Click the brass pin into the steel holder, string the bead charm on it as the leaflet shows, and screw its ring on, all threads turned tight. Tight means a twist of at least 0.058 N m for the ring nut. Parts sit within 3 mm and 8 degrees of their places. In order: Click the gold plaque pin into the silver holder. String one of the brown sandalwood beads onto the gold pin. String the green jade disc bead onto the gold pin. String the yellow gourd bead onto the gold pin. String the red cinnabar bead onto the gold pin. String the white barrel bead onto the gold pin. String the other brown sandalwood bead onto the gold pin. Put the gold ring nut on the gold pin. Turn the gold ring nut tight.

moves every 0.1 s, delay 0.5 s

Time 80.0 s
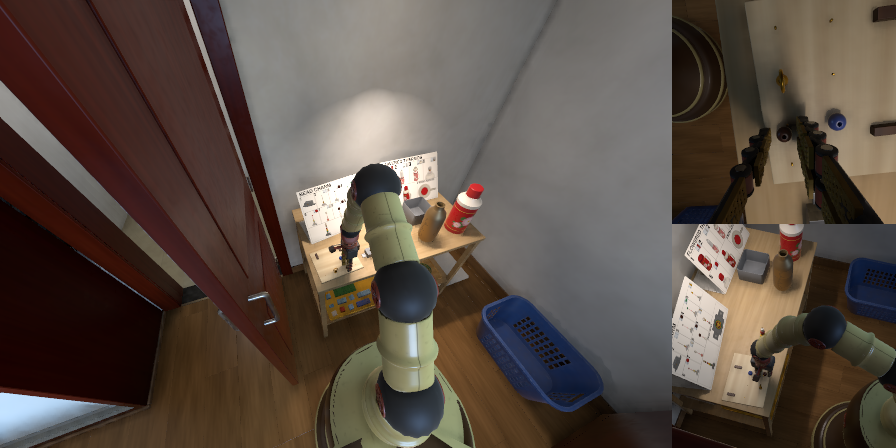C548 R515743401500600500466500594031e524582350

hold
R500498499500500500500
hold
hold
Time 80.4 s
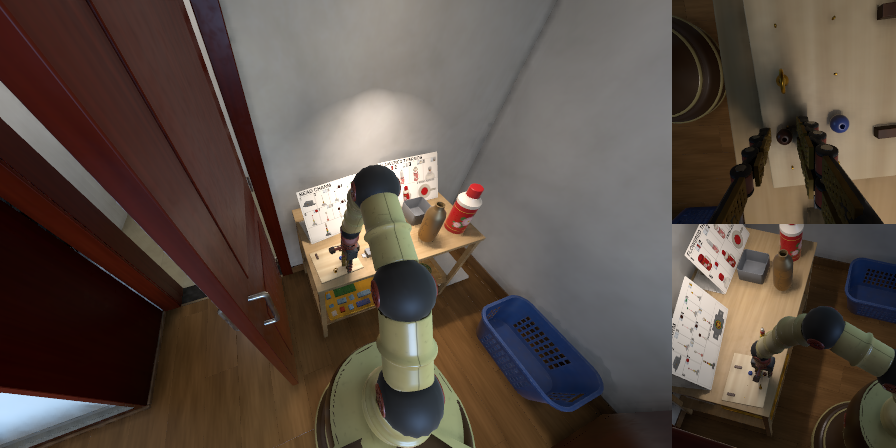C548 R515744401500600500466500594031e524582350

hold
hold
hold
R500497499
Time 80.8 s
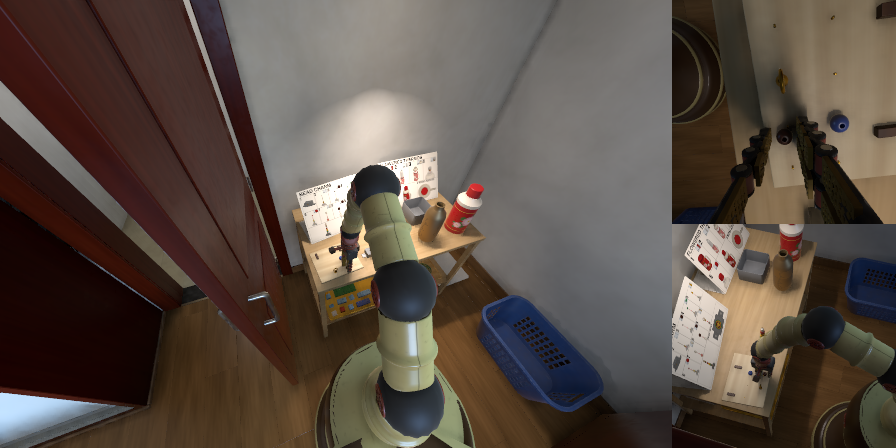C548 R515744401500600500467500594024e524582350

R500491499
R501481500
R505469503
R511459507
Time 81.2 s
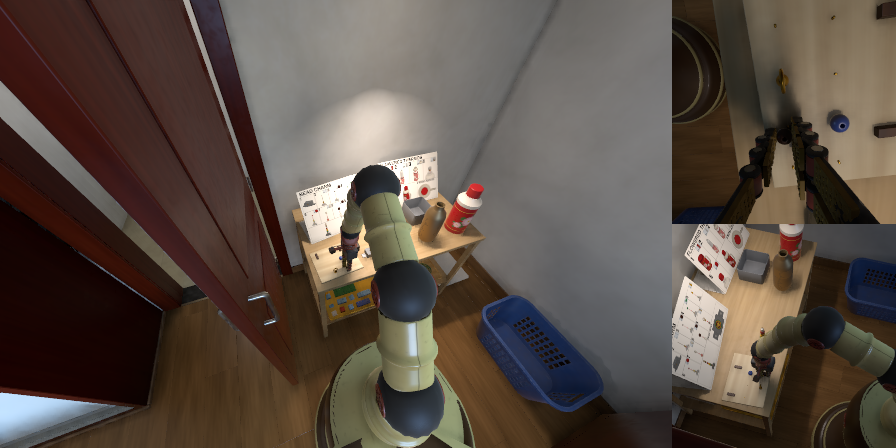C548 R515744401500600500467500594018e524582350

R519456513
R525458517
R528459519
R528459520
